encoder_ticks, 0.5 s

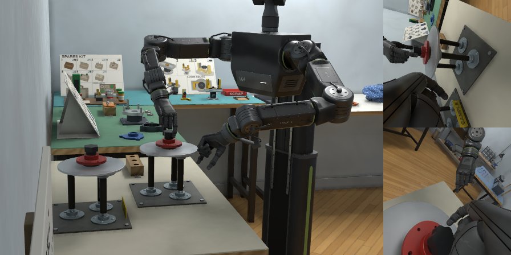R joints 92 29 -108 92 108 -38 -27, 515 0 225, 0 0 -100, 18 98 0, 42, tips 12 2 104, 13 76 105, 5 37 62, -9 34 56, -18 32 50. L joints 44 58 -54 89 106 -50 -104, 559 252 182, 57 -10 -82, 18 98 0, 36, tips 12 -6 104, 13 -72 105, 5 -37 62, -8 -34 56, -18 -33 50. Torso joints 827. Base. Camera 1575 1510 649, -59 -78 -21, -80 60 2
3091,2376,824,3093,3272,1613,1740,42,12,2,104,13,76,105,5,37,62,-9,34,56,-18,32,50,2552,2712,1437,3066,3252,1484,869,36,12,-6,104,13,-72,105,5,-37,62,-8,-34,56,-18,-33,50,827,0,0,2048

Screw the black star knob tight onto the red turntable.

3060,2371,867,3055,3326,1550,1609,35,13,6,104,13,70,105,5,36,62,-9,34,56,-18,32,50,2552,2711,1437,3065,3252,1483,869,35,12,-6,104,13,-72,105,5,-37,62,-8,-33,55,-18,-33,50,827,0,0,2048
